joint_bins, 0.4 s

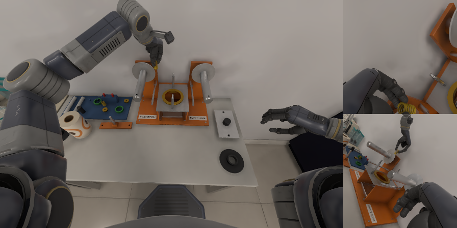R joints 99 39 -45 102 102 -103 -55, 348 -362 261, 31 35 -88, 59 66 47, 30, tips 14 25 124, 23 70 125, 6 69 126, -10 40 66, -22 39 60. L joints 20 93 -73 69 65 -77 22, 641 72 334, 5 13 -99, -92 39 1, 12, tips 15 -33 125, 23 -59 125, 6 -59 125, -10 -43 56, -22 -41 51. Torso joints 581. Base. Head 0 54. Camera 106 -1 672, 58 0 -81, 0 -100 0

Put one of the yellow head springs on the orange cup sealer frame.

128 128 128 128 128 128 128 79 128 128 128 128 128 128 128 128 128 128 128 128 128 128 128 77 124 119 69 123 150 114 0 128 128 128 128 128 128 128 128 128 128 128 128 128 128 128 128 128 128 128 128 128
